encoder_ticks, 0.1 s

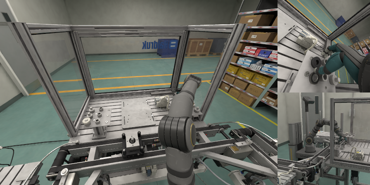R joints -15 28 -59 76 41 55 -28, 549 -210 157, 0 0 -100, 95 -32 0, 48, tips 13 9 105, 20 69 105, 5 70 105. Torso joints 476. Base. Camera 28 144 571, 84 -13 -53, -16 -99 0
1877,2370,1373,2910,2511,2675,1728,48,13,9,105,20,69,105,5,70,105,476,0,0,2048

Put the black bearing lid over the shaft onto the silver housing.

1880,2368,1375,2916,2519,2673,1735,48,13,9,105,20,69,105,5,70,105,476,0,0,2048
